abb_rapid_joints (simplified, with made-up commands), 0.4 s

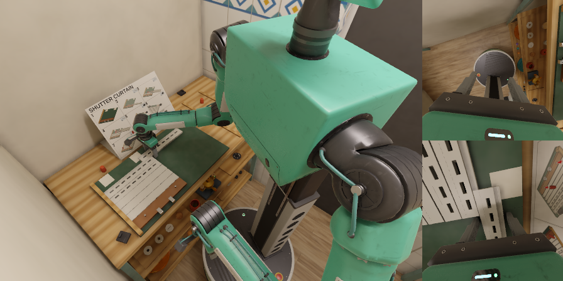R joints -9 17 21 88 18 -86 134, 371 -507 21, -1 0 -100, 43 -90 0, 64. L joints 18 29 -67 123 28 -102 73, 303 81 167, 0 0 -100, 0 -100 0, 74. Torso joints 945. Base. Camera 400 317 980, -27 -60 -75, -91 41 0
T_ROB_R: MoveAbsJ [-8.7,16.6,21.0,87.9,18.4,-86.3,133.5], v10, fine, tool0;
T_ROB_R: g_MoveTo 64.0;
T_ROB_L: MoveAbsJ [17.8,29.0,-66.7,123.4,28.0,-101.9,73.3], v10, fine, tool0;
T_ROB_L: g_MoveTo 73.9;
Set_torso [945.0];
Set_base [0.0,0.0,0.0];

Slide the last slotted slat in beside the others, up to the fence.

T_ROB_R: MoveAbsJ [-9.9,16.8,21.9,89.6,19.2,-87.2,133.1], v30, fine, tool0;
